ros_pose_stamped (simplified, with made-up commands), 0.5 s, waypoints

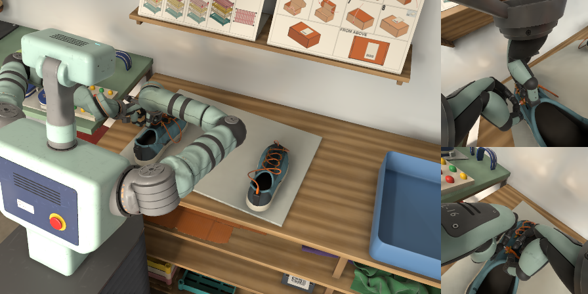R 506 45 104, -21 21 -96, 98 3 -20, 6, tips 15 27 90, 15 53 92, 5 36 62. L 508 68 104, 21 -34 -91, -97 -1 -22, 0, tips 15 -33 91, 16 -44 92, 5 -37 53. Base. Camera -445 -619 1123, 66 28 -70, 43 -90 5
right_pose: {position: {x: 0.5057, y: 0.0447, z: 0.1042}, orientation: {x: -0.695, y: -0.704, z: -0.001, w: 0.147}}
right_gripper: {position: 0.0056}
right_thumb: {thumb_x: 0.0146, thumb_y: 0.0265, thumb_z: 0.0904}
right_index: {index_x: 0.0147, index_y: 0.0529, index_z: 0.0921}
right_middle: {middle_x: 0.0053, middle_y: 0.0365, middle_z: 0.0621}
left_pose: {position: {x: 0.5076, y: 0.0683, z: 0.1041}, orientation: {x: 0.680, y: -0.704, z: 0.202, w: 0.044}}
left_gripper: {position: 0.0000}
left_thumb: {thumb_x: 0.0145, thumb_y: -0.0328, thumb_z: 0.0906}
left_index: {index_x: 0.0159, index_y: -0.0435, index_z: 0.0919}
left_middle: {middle_x: 0.0053, middle_y: -0.0375, middle_z: 0.0533}
base: {forward: 0.0000, left: 0.0000, turn_left: 0.000}

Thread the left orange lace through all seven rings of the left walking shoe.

right_pose: {position: {x: 0.5074, y: 0.0365, z: 0.1081}, orientation: {x: -0.695, y: -0.704, z: -0.001, w: 0.147}}
right_gripper: {position: 0.0057}
right_thumb: {thumb_x: 0.0147, thumb_y: 0.0266, thumb_z: 0.0904}
right_index: {index_x: 0.0146, index_y: 0.0530, index_z: 0.0913}
right_middle: {middle_x: 0.0053, middle_y: 0.0366, middle_z: 0.0626}
left_pose: {position: {x: 0.5079, y: 0.0794, z: 0.1035}, orientation: {x: 0.680, y: -0.704, z: 0.202, w: 0.044}}
left_thumb: {thumb_x: 0.0169, thumb_y: -0.0476, thumb_z: 0.0813}
left_index: {index_x: 0.0194, index_y: -0.0295, index_z: 0.0816}
left_middle: {middle_x: 0.0052, middle_y: -0.0375, middle_z: 0.0541}
base: {forward: 0.0000, left: -0.0001, turn_left: 0.000}
